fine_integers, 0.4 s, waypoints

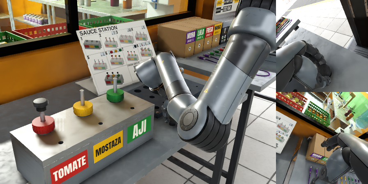R 432 -396 466, -1 0 -100, 90 -43 -1, 96, tips 17 -13 122, 29 106 123, 6 107 125, -18 107 121. L 329 102 19, -1 1 -100, 46 89 0, 30, tips 17 -23 123, 26 -70 125, 6 -69 124, -13 -40 64. Base. Camera -67 908 543, 51 -74 -43, -82 -58 3
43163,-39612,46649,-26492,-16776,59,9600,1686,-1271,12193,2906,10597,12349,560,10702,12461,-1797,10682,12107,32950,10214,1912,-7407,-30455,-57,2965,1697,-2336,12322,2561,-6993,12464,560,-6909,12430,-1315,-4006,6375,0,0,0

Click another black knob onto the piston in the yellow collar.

43165,-39600,46654,-26491,-16776,59,9600,1682,-1267,12195,2905,10594,12351,560,10697,12462,-1797,10676,12109,34563,11636,6757,-5360,-30893,-43,1473,1764,-3286,12111,2557,-6356,12385,560,-6275,12353,-1318,-4027,6010,1,0,0
